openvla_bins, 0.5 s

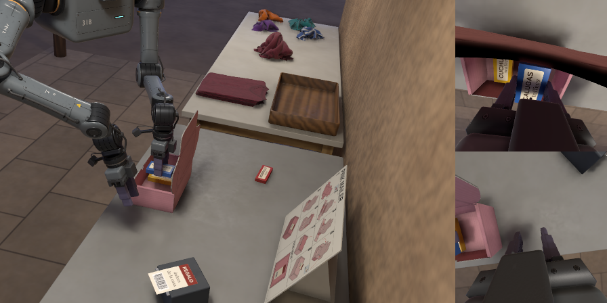R -296 141 1411, 22 86 45, -19 49 -85, 40. L -232 56 1609, -12 85 51, -19 49 -85, 55. Base. Camera 1013, 12 -85 -51

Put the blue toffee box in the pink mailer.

128 128 128 128 128 128 109 125 153 142 128 128 128 124 128 128 128
